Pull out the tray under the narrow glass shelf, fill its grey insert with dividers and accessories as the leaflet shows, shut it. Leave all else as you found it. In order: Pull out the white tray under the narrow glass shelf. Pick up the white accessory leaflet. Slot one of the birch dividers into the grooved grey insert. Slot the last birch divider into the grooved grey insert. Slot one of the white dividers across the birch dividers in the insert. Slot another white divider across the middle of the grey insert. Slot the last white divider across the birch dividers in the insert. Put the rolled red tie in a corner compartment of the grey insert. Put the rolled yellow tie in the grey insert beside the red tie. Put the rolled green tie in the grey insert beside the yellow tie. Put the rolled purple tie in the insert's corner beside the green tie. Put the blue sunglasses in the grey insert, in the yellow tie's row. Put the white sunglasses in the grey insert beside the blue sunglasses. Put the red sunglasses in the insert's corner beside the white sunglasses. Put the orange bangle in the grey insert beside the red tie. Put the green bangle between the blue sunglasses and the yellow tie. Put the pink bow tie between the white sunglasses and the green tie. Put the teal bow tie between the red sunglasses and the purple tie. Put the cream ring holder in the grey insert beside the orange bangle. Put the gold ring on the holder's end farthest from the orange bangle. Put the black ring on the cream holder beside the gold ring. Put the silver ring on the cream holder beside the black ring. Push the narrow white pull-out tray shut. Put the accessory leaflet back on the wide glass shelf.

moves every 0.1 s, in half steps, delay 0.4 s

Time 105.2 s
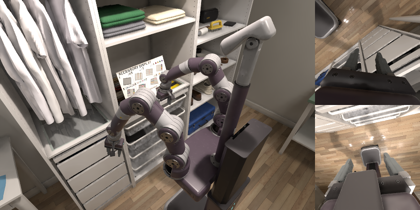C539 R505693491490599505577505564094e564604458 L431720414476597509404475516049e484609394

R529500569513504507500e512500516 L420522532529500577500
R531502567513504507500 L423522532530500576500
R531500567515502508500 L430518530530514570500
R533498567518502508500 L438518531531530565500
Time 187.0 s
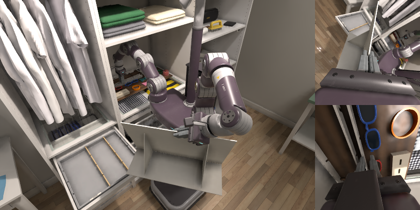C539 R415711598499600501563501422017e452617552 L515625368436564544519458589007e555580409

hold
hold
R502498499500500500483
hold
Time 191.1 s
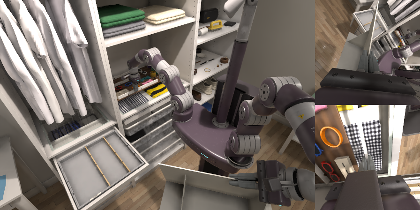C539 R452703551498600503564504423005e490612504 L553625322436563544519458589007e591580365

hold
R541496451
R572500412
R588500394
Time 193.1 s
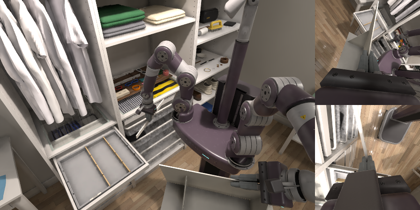C539 R479708468499600504592503460005e507587459 L552625322436564543519458589007e591580364

R459508425497440499500
R451508434497440499500
R447508441497440499500
R444506449497438499500
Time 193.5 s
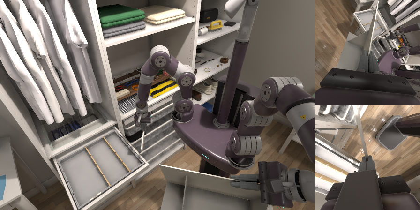C539 R472711448499600503600501509005e500590448 L553625322436563543519458589007e592580364

R440506456497440499500
R435506460498440501500
R431506463498440501500
R428506466498440501500
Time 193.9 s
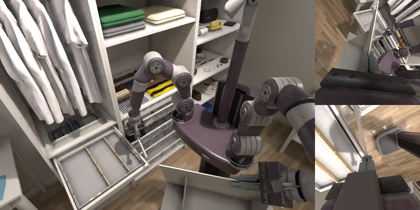C539 R463712435499600502589500546005e494593443 L552625322436564543519458589007e592580364

R428506471500440500500
R427506475500440500500
R431506480498440501500
R435506487498440501500
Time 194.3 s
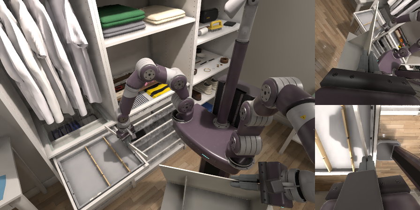C539 R447714426499600501555500583005e484600437 L552625322436564543519458589007e592580364

R435506494499442503500
R423510504499442503500
R414512515501440502500
R419514530501440502500
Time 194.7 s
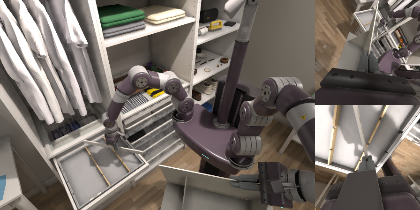C539 R433715421500600501519499598005e477606435 L552625322436564543519458589007e592580364

R431516541499442503500
R444514541499448503500
R459514534501458502500
R474518523501476502500
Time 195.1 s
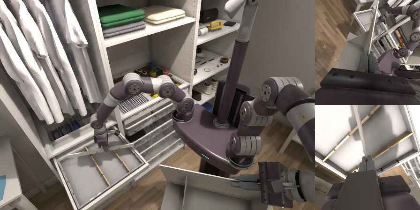C539 R417717421500600500475500597005e468616435 L553625322436563543519458589007e592580364

R485522513
R494514506
R499504503500500500500
hold
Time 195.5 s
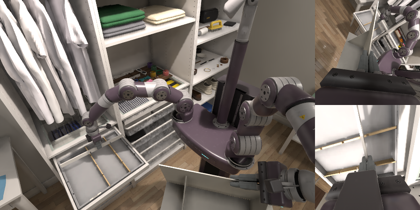C539 R405721429500600500440500580005e461625439 L552625322436564543519458589007e592580364

hold
hold
hold
hold
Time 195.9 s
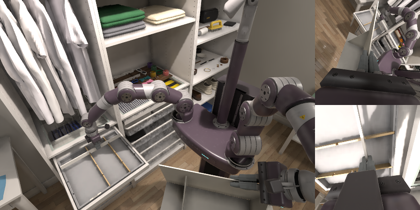C539 R402724430499600500437500578005e460629440 L552625322436564543519458589007e592580364

R503498501
hold
hold
hold
R503498501
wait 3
R501506502
R501518502501498502500
R501524502
R500522500
R500522500
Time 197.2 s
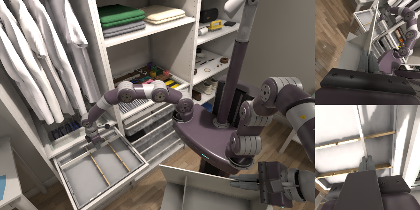C539 R402725431500600500437500578005e459629440 L552625322436564543519458589007e592580364

R503524501
R503524501498500501500
R503522501
R503514501
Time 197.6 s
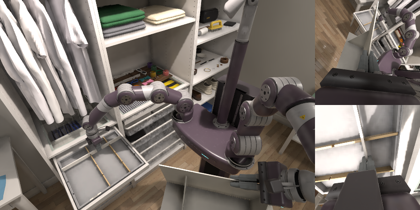C539 R402731431499600500436499577005e458633440 L552625322436564543519458589007e592580364

hold
hold
hold
hold
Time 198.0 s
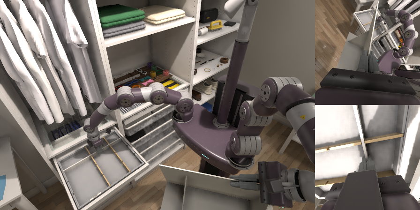C539 R402735431499600499436500577005e457636440 L552625322436564543519458589007e592580364

hold
hold
R503504501500500500512
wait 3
R503496501
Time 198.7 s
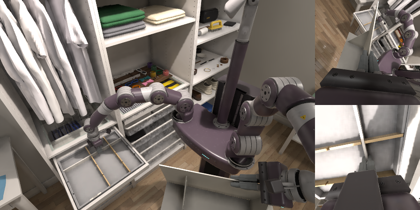C539 R402735431499600500436500577005e457636440 L553625322436564543519458589007e592580364

hold
hold
hold
R500458500
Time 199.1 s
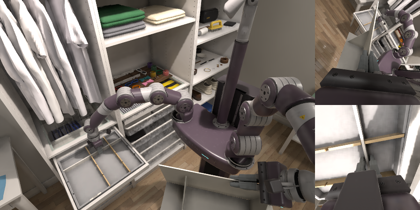C539 R402736431499600500436500577017e457637440 L552625322436564543519458589007e592580364

R505420503
R526410521
R547424542
R571448563
R591470580
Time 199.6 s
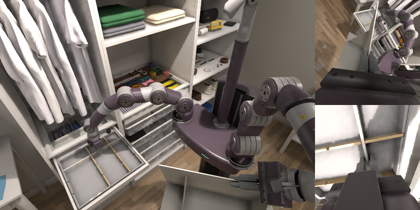C539 R402733431499600500436500577017e458634440 L552625322436564543519458589007e592580364

R598478588
R600480590
R598482590
R597482591501500496503
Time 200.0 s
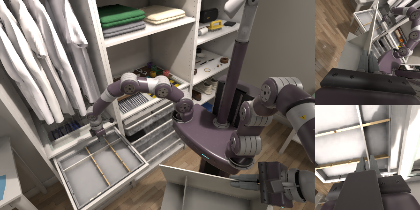C539 R413717441498600499436499577017e468613448 L552625322436564543519458589007e592580364

R594482596
R591484599
R587486600
R584486603
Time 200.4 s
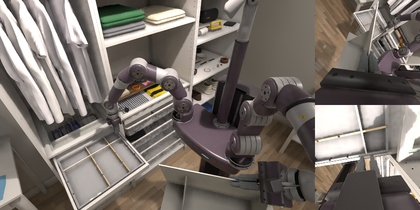C539 R431714457498600499436499577017e477603455 L552625322436564543519458589007e592580364

R582486606
R577488608
R570488612
R558488616
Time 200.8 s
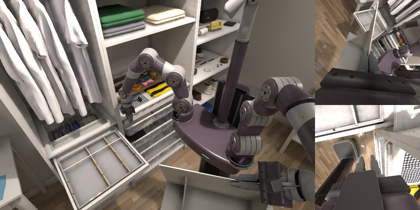C539 R452710480499600499436500577020e491595469 L552625322436564543519458589007e592580364

R544490622
R528492627
R506494630
R487494630
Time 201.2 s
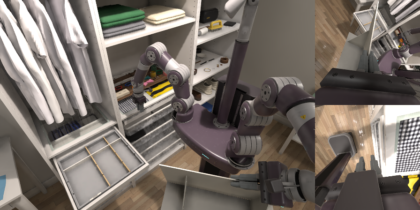C539 R466708501499600499436500577020e498594478 L553625322436564543519458589007e592580364

R474494628
R471496619
R482498575
R494498527
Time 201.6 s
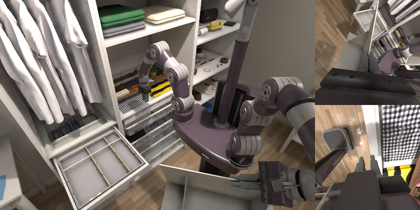C539 R472706527499600499437500577020e501598491 L553625322436564543519458589007e592580364

hold
hold
hold
hold
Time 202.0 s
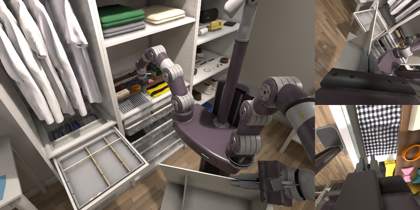C539 R467706550500600499436501577020e498608504 L552625323436564543519458589007e592580364

R498500501
hold
hold
hold
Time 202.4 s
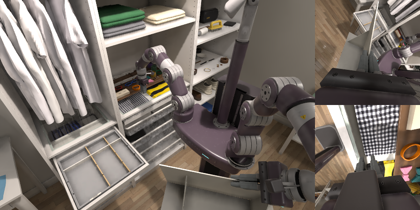C539 R467705550500600500436500577020e498608504 L553625322436564543519458589007e592580364

B500497500
B498489500
B496477500
B495465499
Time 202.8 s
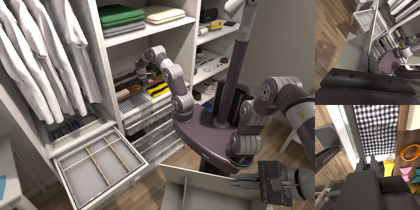C539 R467706551500600500436500577020e498608504 L552625322436564543519458589007e592580364

R495506510 B494455499
B493447499
B492442499
B491439499
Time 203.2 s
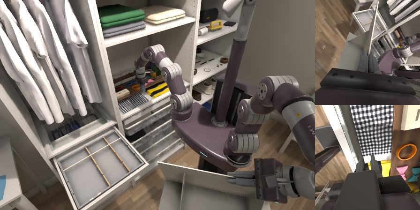C539 R464705555500600501436499577020e495608508 L550625326436563544519458589007e589580368

B491438500
B491439500
B492444499
B493452499
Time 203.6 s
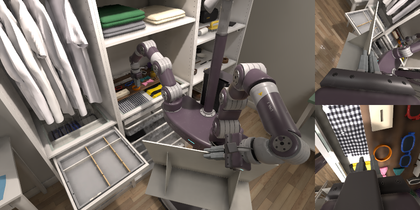C539 R451706577500600500437500577020e484608527 L536625348436564544519458589007e577580387

B494461499
B496471500
B498483500
hold
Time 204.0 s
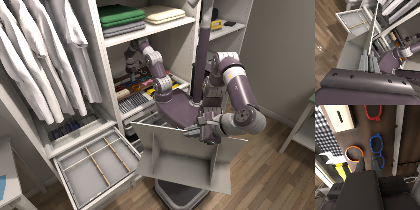C539 R437706602500600500437500578020e468608554 L521625373436564543519458589007e561580413

hold
hold
hold
hold
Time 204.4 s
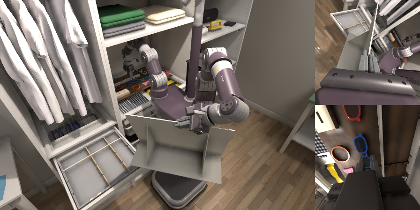C539 R433706609500600500437500578020e464608560 L517625380436564544519458589007e557580420

hold
hold
hold
hold
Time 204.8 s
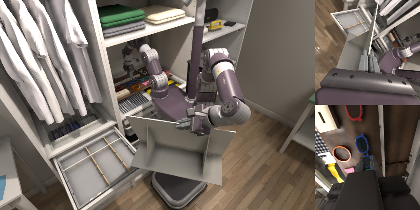C539 R433705608500600500437500578020e464608561 L518625379436563544519458589007e557580420

hold
hold
hold
hold
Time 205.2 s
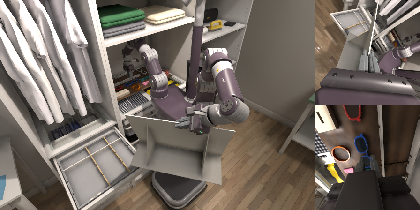C539 R433706608500600500437500578020e464608561 L518625379436564544519458589007e557580421

R473510520503500501500
R445524539503500503500
R444536542
R456538533
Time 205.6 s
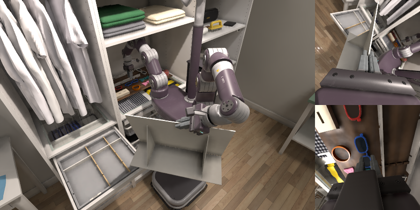C539 R433706608500600500437500578020e464608561 L518625379436564544519458589007e557580421

R476540516500500500500
R492540503499500498500
R501524497
hold
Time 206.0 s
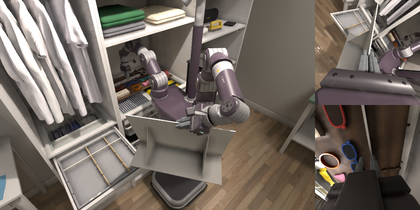C539 R424711615499600501437499578020e459617565 L518625379436564544519458589007e557580420

hold
hold
R502498499500500500480
hold
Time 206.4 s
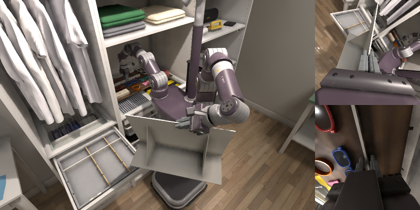C539 R422718617500600500437500578020e456625568 L518625379436564544519458589007e557580420

hold
hold
hold
hold
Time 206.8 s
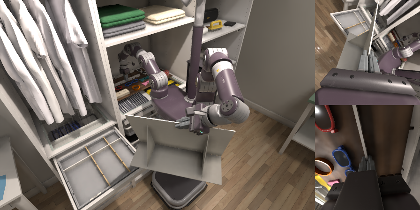C539 R422718616500600500437500577005e456625568 L518625379436564544519458589007e557580421

hold
hold
hold
R502496499
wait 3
R500474500501500504500
R501448497504500505500
R509430489
R518430477503500501500
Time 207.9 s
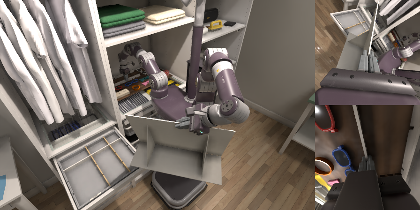C539 R422718617500600500437500577005e456625568 L518625379436564544519458589007e557580421

R513454481
hold
hold
hold
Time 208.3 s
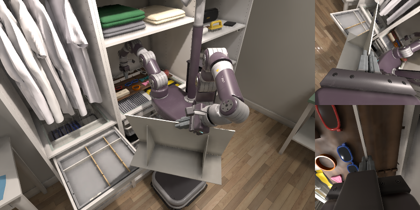C539 R423707615498600503437496577005e459614564 L518625379436564544519458589007e557580420

R502498499
hold
B500507500
B500518500
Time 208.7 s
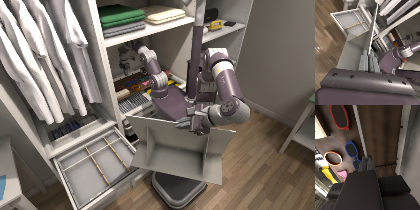C539 R424703614498600503437496577005e460613563 L518625379436564544519458589007e557580421

B500530500
B501542500
B501552500
B501558499
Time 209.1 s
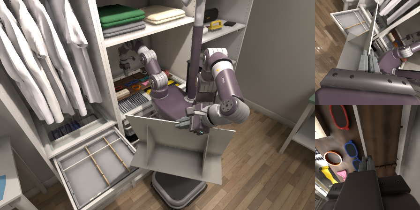C539 R425704613498600502437497577005e462612560 L518625379437564544519458589007e559580418

B501562499
R499502503 B501565500
B500563500
B500559500
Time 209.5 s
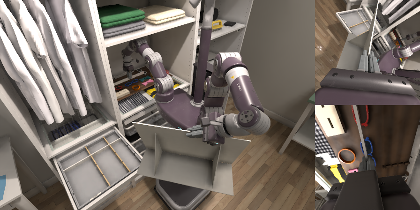C539 R437703597498600503437496577005e475612543 L531625362436563544519458589007e572580401

B501553500
B501544500
B501533499
B500520499
